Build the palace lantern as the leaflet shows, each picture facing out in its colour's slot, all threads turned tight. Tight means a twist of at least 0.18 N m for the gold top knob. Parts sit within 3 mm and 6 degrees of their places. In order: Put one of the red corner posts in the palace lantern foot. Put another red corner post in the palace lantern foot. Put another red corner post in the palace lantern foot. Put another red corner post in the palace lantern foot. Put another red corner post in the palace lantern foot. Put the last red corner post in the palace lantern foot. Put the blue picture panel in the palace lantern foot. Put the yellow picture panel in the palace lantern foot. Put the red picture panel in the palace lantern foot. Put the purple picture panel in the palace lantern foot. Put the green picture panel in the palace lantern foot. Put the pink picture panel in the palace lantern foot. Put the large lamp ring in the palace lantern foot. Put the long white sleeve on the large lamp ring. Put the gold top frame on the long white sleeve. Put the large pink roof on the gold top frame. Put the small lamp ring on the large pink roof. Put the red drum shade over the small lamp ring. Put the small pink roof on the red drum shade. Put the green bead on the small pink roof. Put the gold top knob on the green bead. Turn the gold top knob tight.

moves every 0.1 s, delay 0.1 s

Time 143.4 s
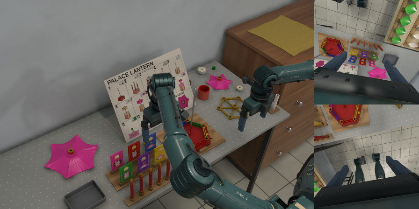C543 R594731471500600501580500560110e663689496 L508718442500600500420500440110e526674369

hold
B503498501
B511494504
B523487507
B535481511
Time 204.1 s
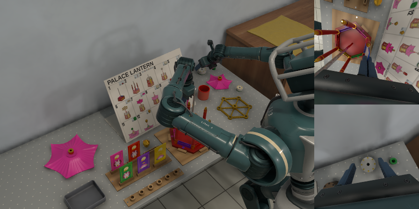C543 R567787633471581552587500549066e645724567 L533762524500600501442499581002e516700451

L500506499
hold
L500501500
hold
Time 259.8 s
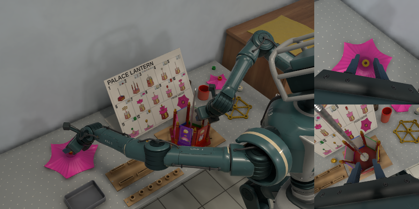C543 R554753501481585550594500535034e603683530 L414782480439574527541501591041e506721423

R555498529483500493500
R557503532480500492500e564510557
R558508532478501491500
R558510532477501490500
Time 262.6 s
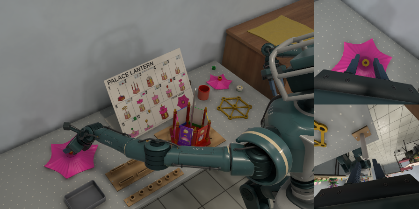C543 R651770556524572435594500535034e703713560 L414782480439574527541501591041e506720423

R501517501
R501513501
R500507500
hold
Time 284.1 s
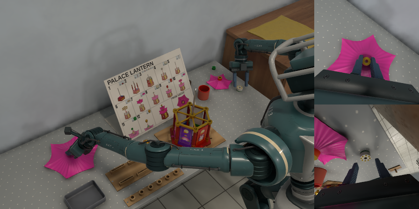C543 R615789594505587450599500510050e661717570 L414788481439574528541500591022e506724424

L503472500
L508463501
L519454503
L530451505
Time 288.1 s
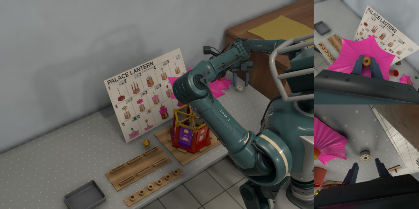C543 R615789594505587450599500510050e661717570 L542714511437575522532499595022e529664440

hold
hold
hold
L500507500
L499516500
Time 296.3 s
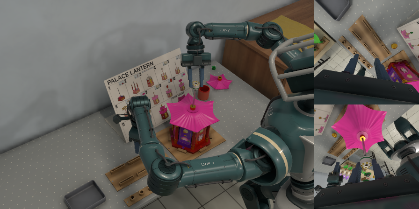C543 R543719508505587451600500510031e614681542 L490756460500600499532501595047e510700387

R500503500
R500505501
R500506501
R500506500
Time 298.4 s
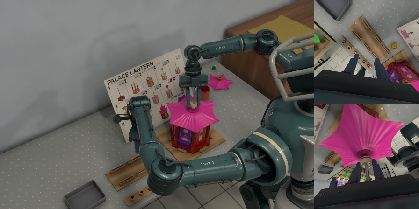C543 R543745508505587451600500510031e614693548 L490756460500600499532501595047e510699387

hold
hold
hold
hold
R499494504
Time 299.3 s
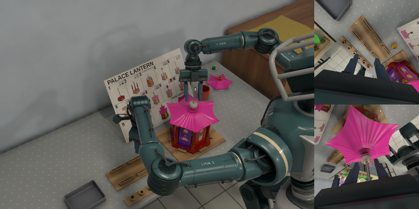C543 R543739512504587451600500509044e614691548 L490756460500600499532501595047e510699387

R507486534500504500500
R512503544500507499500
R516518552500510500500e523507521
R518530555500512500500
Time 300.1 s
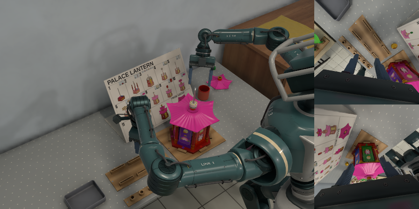C543 R554751550491587451598501482076e631697560 L490756460500600500532501595047e510700387

R517540550500514500500
R516538549500512500500e511518506
R515536547500510500500
R512529537501507500500
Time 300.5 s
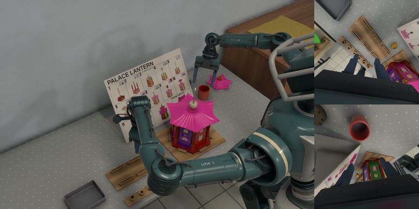C543 R561767570482587454593501464076e638706565 L490756460500600499532501595047e510700387

R509524527501505500500
R505517514
R501513505
R499509500
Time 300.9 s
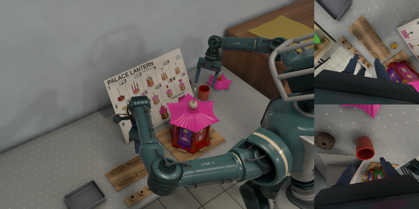C543 R564777580479587455591501459076e638713565 L490756460500600499532501595047e510700387

R500506499
R500503500
R500501500
hold
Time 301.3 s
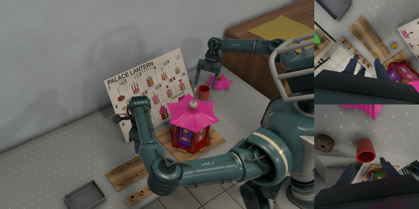C543 R564779580479587456591501459076e637714565 L490756460500600499532501595047e510700387

hold
R501505500
R501511499
R501518499499501499500
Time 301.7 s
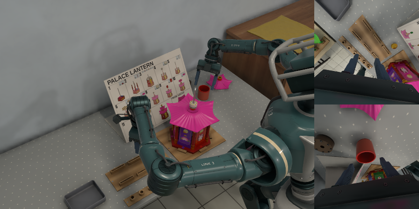C543 R564780580479587456591501459076e637714565 L490756460500600499532501595047e510700387

R500522500
R500520500
R500515500
R500507500
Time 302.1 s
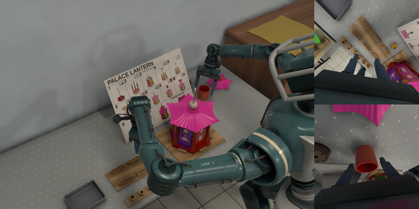C543 R564788580479587455591500458076e635719564 L490756460500600499532501595047e510700387

R500503500
R500500500
R500500500500500500460
R500500500500500500460
R500500500500500500460
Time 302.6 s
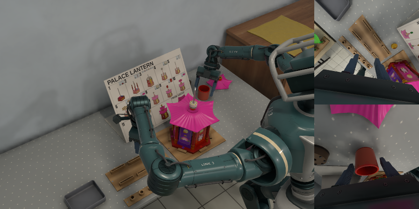C543 R564790580479587455591500458074e635720564 L490756460500600499532501595047e510700387

R500500500500500500460
R500500500500500500460
R500500500500500500490
R500500500500500500490
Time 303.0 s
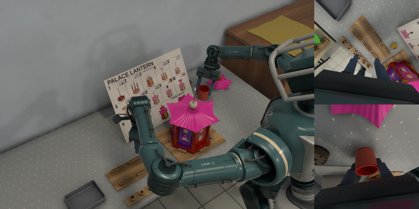C543 R564790580479587455591500458056e635720564 L490756460500600499532501595047e510700387

R500500500500500500490
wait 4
R500493500
R500484499
R498472495
R496465487
R491457475
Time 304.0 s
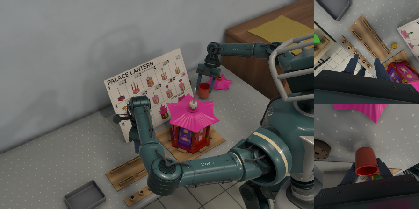C543 R564784579479587455591500458056e637717565 L490756460500600499532501595047e510700387

R488454464e509466501
R486453457e506467499
R486453454e503470497
R486453455e499472495
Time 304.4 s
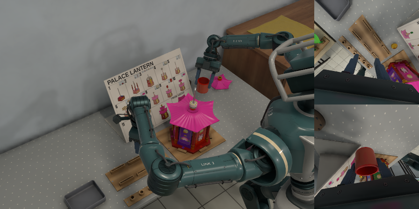C543 R559765565479587456591500458056e641704566 L490756460500600499532501595047e510700387

R486453455e496473493
R486451456e494474491
R487450458e492472488
R488449460
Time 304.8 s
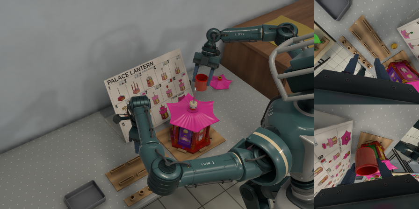C543 R554745546479587456591500458056e639692563 L490756460500600499532501595047e510700387

R488448460
R489449459
R488451458
R487459456e484476478
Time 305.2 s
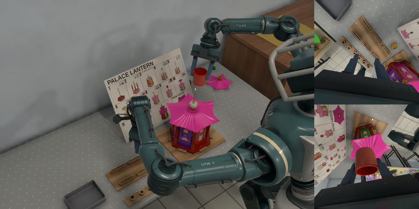C543 R549724529479587455591500458056e635681557 L490756460500600499532501595047e510700387

R487470457e484480479
R489487464e487488484
R491504474
R495522486
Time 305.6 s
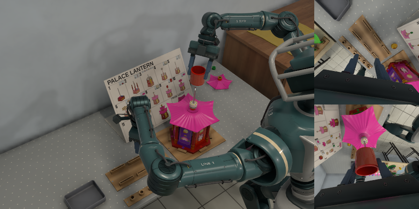C543 R543711512479587456591500458056e628673548 L490756460500600499532501595047e510700387

R498536495
R500546500
R500549501
R500543500
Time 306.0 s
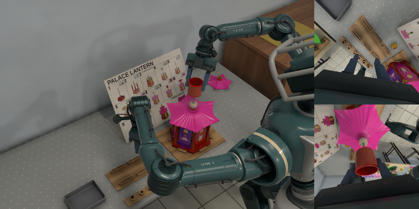C543 R542724508479587455591500458056e626678550 L490756460500600499532501595047e510700387

R501534500e498511505
R501523500e499505502
R500515501
R500509501
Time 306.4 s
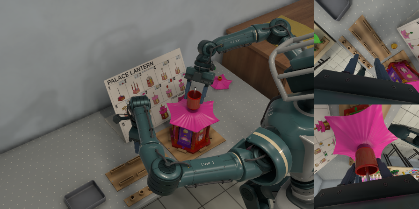C543 R542739508479587455591500458056e625683552 L490756460500600499532501595047e510700387

R500506500
hold
hold
hold
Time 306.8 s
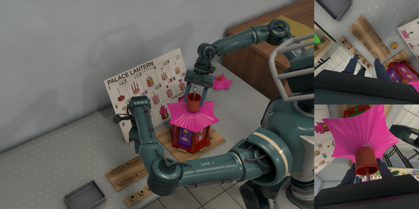C543 R542742508479587455591500458056e625684553 L490756460500600499532501595047e510700387

hold
R499502499
R499504499
R499506499
R500505500
R500503500
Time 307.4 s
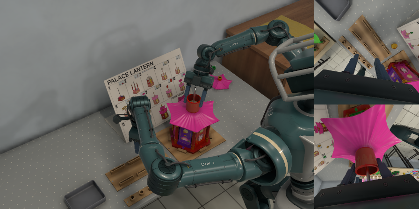C543 R542743508479587455591500458056e624685553 L490756460500600499532501595047e510700387

hold
hold
R500501500500500500513
hold
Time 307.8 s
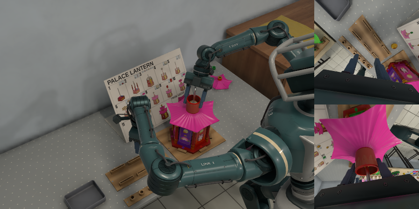C543 R542744508479587455591500458056e624685553 L490756460500600499532501595047e510700387

R500500500
hold
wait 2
R501494503
R503488507500500501500
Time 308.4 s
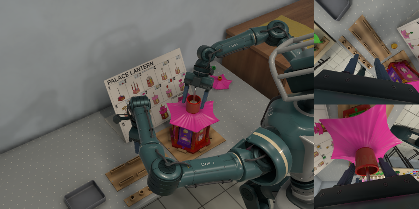C543 R542744508479587455591500458069e624685553 L490756460500600499532501595047e510700387

R505480511
R507476514501500500471
R508476521
R511483528502500499500
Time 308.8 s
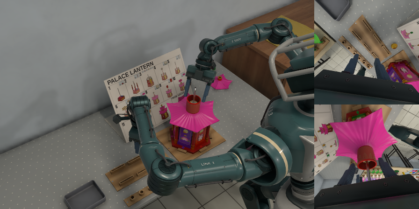C543 R544737512478587456591501458063e628683554 L490756460500600499532501595047e510700387

R515496540503500498500
R519509549505500497500e518502510
R522520555506500497500e519505511
R523525555508500497500
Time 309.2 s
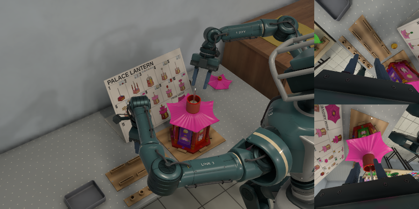C543 R550734528480589460591501458040e635682557 L490756460500600500532501595047e510700387

R524529555508500496500
R524529554509500496500
R524531554509500495500
R525531553510500495500e510508506
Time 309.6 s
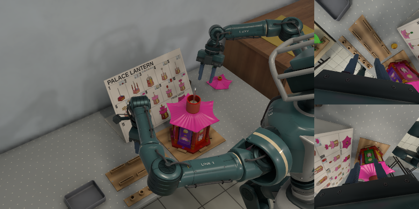C543 R560745551485594470591501458040e643687562 L490756460500600499532501595047e510700387

R525531553510500496500e509509506
R525531553510500496500e509509505
R526532553509500496500
R526531552509500496500
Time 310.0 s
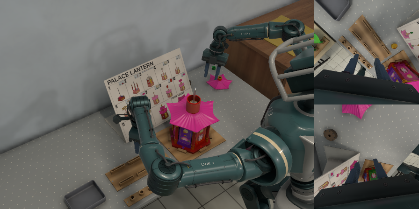C543 R571758573491598483591501458040e647691565 L490756460500600500532501595047e510700387

R527530552509500496500
R527529552508500496500
R524527548507500497500
R521525543505500498500
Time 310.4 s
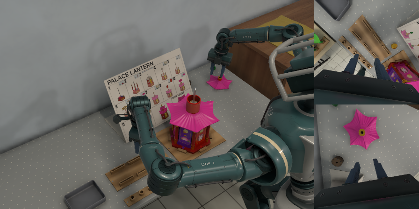C543 R582771595497600495591500458040e649698567 L490756460500600500532501595047e510700387

R516522533504500499500
R511519522503500499500
R505515511
R501512503
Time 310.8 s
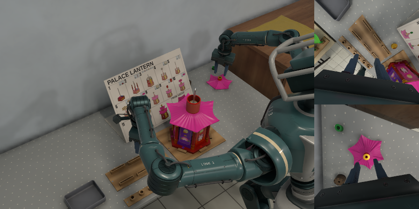C543 R589781610499600500591501458040e648705568 L490756460500600499532501595047e510700387

R500508500
R499505500
hold
hold
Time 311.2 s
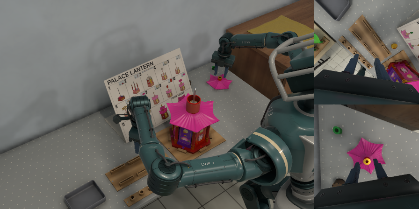C543 R590784611500600501591501458040e647707568 L490756460500600499532501595047e510700387

R500500499
hold
hold
R501505500
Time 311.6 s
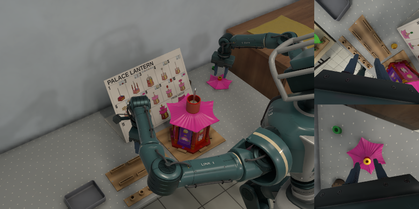C543 R590785610500600501591501458040e647707568 L490756460500600499532501595047e510700387

R502510499
R501513499
R500512500
hold
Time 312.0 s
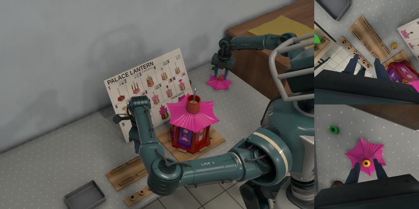C543 R590788610500600501591501458040e647709568 L490756460500600499532501595047e510700387

R500503500
hold
R500500500500500499460
hold
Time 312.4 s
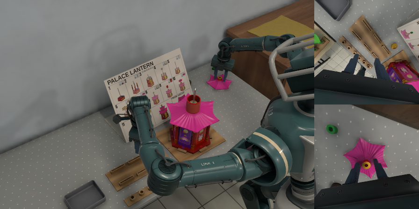C543 R590790610500600501591501458040e647710568 L490756460500600499532501595047e510700387

hold
hold
hold
hold
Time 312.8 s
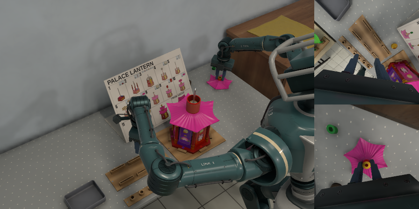C543 R590790610500600501591500458022e646710568 L490756460500600499532501595047e510700387

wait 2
R500493500
R500484499
R499471496500501501500
R497461489500502500500
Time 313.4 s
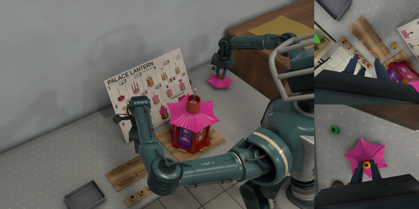C543 R590786610500600501591500458021e647708568 L490756460500600499532501595047e510700387

R494453478500504500500
R490450466500505500500
R487450459500506500500
R484452455499507500500
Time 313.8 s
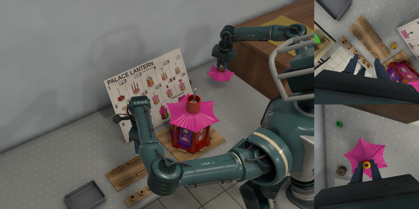C543 R587766599500600502588501453021e653697567 L490756460500600499532501595047e510700387

R482454452499508500500
R481455451499508499500
R480457451500508499500
R478459450500509500500e485473485
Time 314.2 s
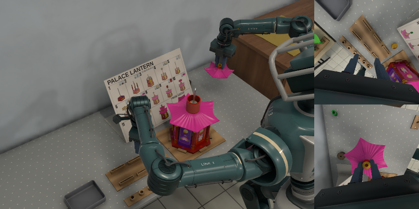C543 R579747580500600501582501443021e653685564 L490756460500600499532501595047e510700387

R476460450499509500500e481473482
R475462450499509500500
R473463449500509500500
R472465450500508500500
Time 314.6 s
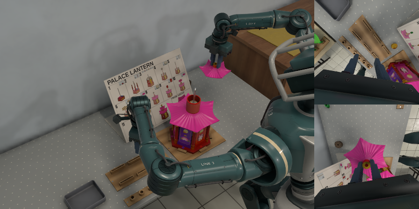C543 R569730559500600501574501433021e645674557 L490756460500600499532501595047e510700387

R471466449500508500500
R471468448499508500500e470481470
R470470447500508501500e469483466
R469473447500507501500e468487464
